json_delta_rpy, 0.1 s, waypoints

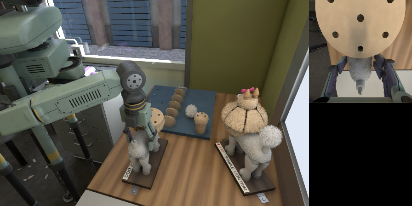R 499 -268 147, 0 0 -100, 92 -40 0, 72. Base. Camera 538 -744 631, 3 82 -57, 99 -9 -7

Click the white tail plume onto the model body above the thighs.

{"arm": {"position": {"x": 1.0, "y": 0.8, "z": 39.1}, "rotation": {"roll": 0.4, "pitch": 0.3, "yaw": 0.5}}, "base": {"forward": 0.3, "left": 0.0, "turn_left": 0.0}}
